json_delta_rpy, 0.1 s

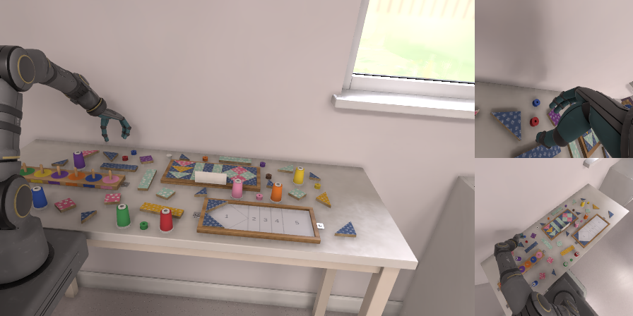R 567 -29 93, -1 1 -100, 67 -75 -1, 46, tips 12 10 105, 20 68 105, 5 69 106. Base. Camera -437 -468 567, 89 1 -46, 5 -100 7

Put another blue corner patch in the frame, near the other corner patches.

{"arm": {"position": {"x": 2.9, "y": 4.1, "z": -13.6}, "grip": 0.56}}
